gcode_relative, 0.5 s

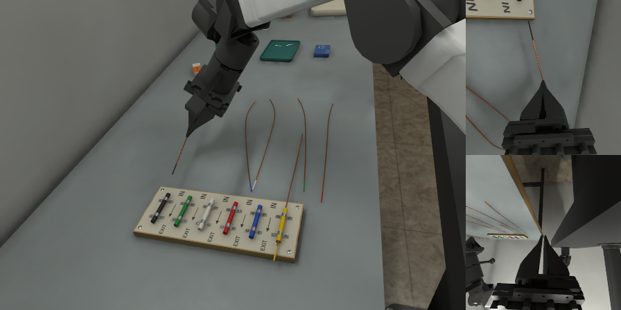R 223 -184 880, 4 74 -67, -100 8 3, 4. L 579 49 853, 54 4 -84, 84 8 54, 0. Camera 290 520 1214, 32 -72 -61, -94 -33 -10

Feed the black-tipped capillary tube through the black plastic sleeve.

T2 G91 G1 X-7.3 Y13.1 Z-19.6 A1.7 B2.4 C0.2 S0.0
